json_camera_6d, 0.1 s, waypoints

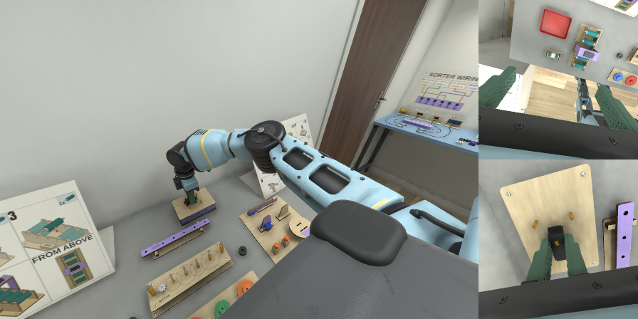R -192 153 684, 0 82 57, 55 48 -68, 19. L -517 169 39, 0 82 57, 80 -34 49, 110. Base. Head -37 35. Camera 579, 0 -82 -57
{"right": {"position": [-0.192, 0.153, 0.684], "rotation": [0.832, -0.314, 0.457, 0.554, 0.475, -0.683], "gripper": 0.019}, "left": {"position": [-0.517, 0.169, 0.039], "rotation": [-0.597, -0.461, 0.656, 0.802, -0.342, 0.490], "gripper": 0.110}, "base": [0.000, 0.000, 0.000], "head": [-0.641, 0.609]}

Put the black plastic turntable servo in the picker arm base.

{"right": {"position": [-0.192, 0.160, 0.689], "rotation": [0.838, -0.313, 0.446, 0.545, 0.471, -0.693], "gripper": 0.000}, "left": {"position": [-0.517, 0.168, 0.039], "rotation": [-0.598, -0.459, 0.657, 0.802, -0.341, 0.491], "gripper": 0.110}, "base": [0.000, 0.000, 0.000], "head": [-0.637, 0.608]}
